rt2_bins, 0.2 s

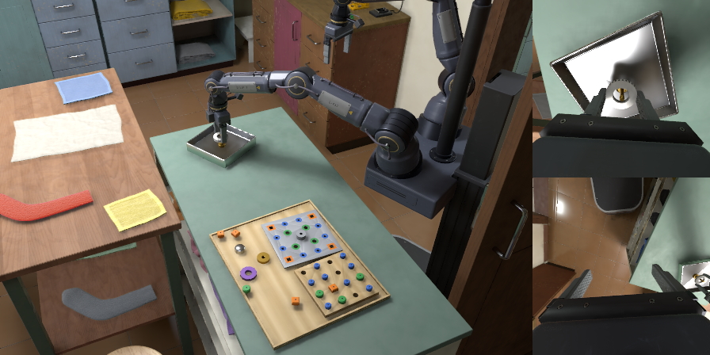R 446 -1 309, 0 0 -100, 0 100 0, 110. L 664 399 56, 0 0 -100, -93 36 0, 53. Base. Camera -536 1451 1157, 52 -57 -64, -74 -67 -1

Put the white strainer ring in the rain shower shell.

0 128 128 128 128 128 128 0 128 128 114 128 128 128 154 128 128 128
